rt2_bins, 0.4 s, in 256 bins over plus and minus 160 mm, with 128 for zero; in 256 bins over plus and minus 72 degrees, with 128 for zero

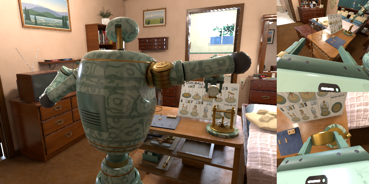R 563 -337 265, 44 9 -89, 21 -98 0, 68. L 277 454 332, 77 -59 -26, -63 -77 -11, 110. Base. Camera -656 -623 537, 79 57 -23, 58 -82 -2

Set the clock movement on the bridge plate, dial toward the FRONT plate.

0 123 81 96 128 128 127 119 128 128 128 128 128 128 0 128 128 128
